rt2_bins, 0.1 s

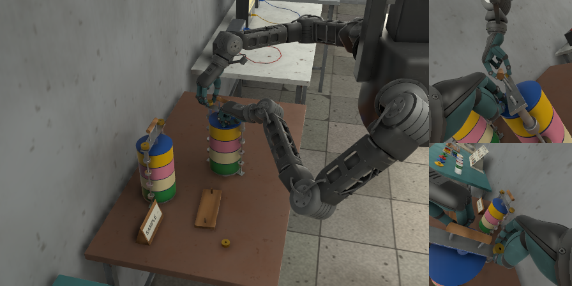R 568 -262 277, 1 0 -100, 75 67 1, 20, tips 15 30 124, 24 63 125, 7 65 125, -10 41 57. L 505 -174 239, 40 -27 -88, -75 46 -48, 0, tips 17 -47 120, 26 -56 127, 5 -46 122, -10 -42 60. Base. Camera 430 1193 1125, 7 -81 -58, -100 -8 -1

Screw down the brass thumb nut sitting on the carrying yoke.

0 128 128 128 128 128 117 244 128 128 128 128 128 128 128 128 128 128 129 127 128 128 128 128 128 128 255 128 128 128 128 128 127 128 128 128 128 128 128 128 128 128
